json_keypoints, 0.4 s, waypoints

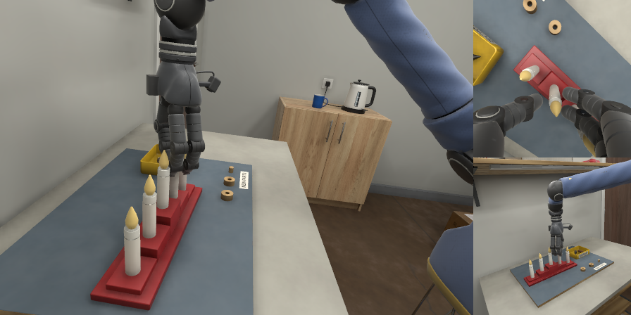R 827 -76 978, 0 0 -100, -55 84 0, 29, tips 0 -26 177, 15 25 178, -15 25 178. Camera 738 411 1198, -5 -92 -38, -99 1 12
{"arm": {"points": [827.0, -76.1, 1098.1, 840.2, -95.9, 977.9, 813.6, -55.2, 978.2], "thumb": [0.0, -25.9, 177.1], "index": [15.2, 25.1, 178.2], "middle": [-15.2, 25.4, 178.3]}}

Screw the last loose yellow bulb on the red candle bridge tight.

{"arm": {"points": [827.1, -75.9, 1101.1, 840.0, -95.2, 981.0, 814.0, -55.4, 981.2], "thumb": [0.0, -26.8, 177.2], "index": [15.2, 24.6, 177.9], "middle": [-15.2, 24.5, 178.1]}}
